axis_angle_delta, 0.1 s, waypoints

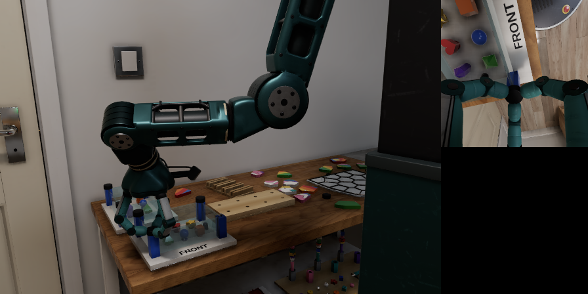R 302 238 62, -1 0 -100, -59 81 0, 18, tips 0 -18 134, 15 9 135, -15 9 135. Base. Camera -283 516 381, 77 -60 -22, -62 -78 -3

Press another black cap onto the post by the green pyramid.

position: 0.1 0.0 0.0; rotation: 0.00 -0.53 -0.85 0.8; gripper: 0.4; thumb: 0.0 -0.1 0.0; index: -0.1 0.0 0.0; middle: 0.1 0.0 0.0
base: 0.0 0.0 0.0
